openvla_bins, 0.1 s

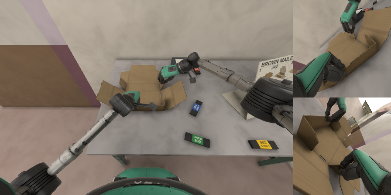R 102 -97 692, -18 40 90, -98 -3 -18, 0, tips 15 39 124, 19 52 125, 4 51 125, -13 49 122, -28 49 110. L -52 45 571, 1 55 84, -11 83 -54, 0, tips 15 -40 124, 22 -52 126, 4 -51 125, -14 -49 122, -28 -48 109. Base. Head 0 46. Camera 1318, 0 -62 -78

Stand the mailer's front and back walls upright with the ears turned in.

128 128 128 128 128 128 0 128 128 128 128 128 128 128 128 128 128 128 128 128 128 128 128 129 131 126 128 129 0 128 128 128 128 128 128 128 128 128 128 128 128 128 128 128 128 128 128 128 128
